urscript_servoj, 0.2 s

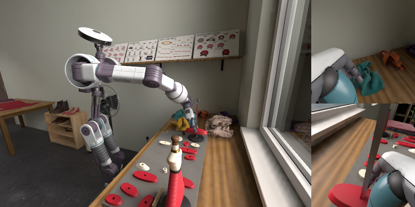R joints 97 5 -123 67 -106 93 -1, 789 -53 903, 37 -10 -92, -26 -97 1, 30, tips 23 25 153, 22 94 154, 9 56 78. L joints 91 55 -87 133 47 -115 154, 572 244 1122, 38 -9 -92, -24 -97 0, 43, tips 22 -14 153, 22 -101 155, 9 -54 93. Torso joints 555. Base. Camera 639 -1113 1378, -14 96 -25, 99 14 -4
servoj([1.6913, 0.0855, -2.1410, 1.1610, -1.8563, 1.6169, -0.0139]) # right
rq_move(191) # right
set_thumb([0.023, 0.025, 0.153]) # right
set_index([0.022, 0.094, 0.154]) # right
set_middle([0.009, 0.056, 0.078]) # right
servoj([1.5797, 0.9557, -1.5119, 2.3247, 0.8117, -1.9997, 2.6791]) # left
rq_move(162) # left
set_thumb([0.022, -0.014, 0.153]) # left
set_index([0.022, -0.101, 0.155]) # left
set_middle([0.009, -0.054, 0.093]) # left
set_torso([0.555])
set_base([0.000, 0.000, 0.0000])

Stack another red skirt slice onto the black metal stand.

servoj([1.6909, 0.0837, -2.1397, 1.1568, -1.8528, 1.6206, -0.0090]) # right
rq_move(190) # right
set_thumb([0.023, 0.024, 0.153]) # right
set_index([0.022, 0.095, 0.154]) # right
servoj([1.5818, 0.9561, -1.5104, 2.3253, 0.8124, -2.0005, 2.6785]) # left
rq_move(163) # left
set_middle([0.009, -0.055, 0.092]) # left
set_base([0.000, 0.000, 0.0003])
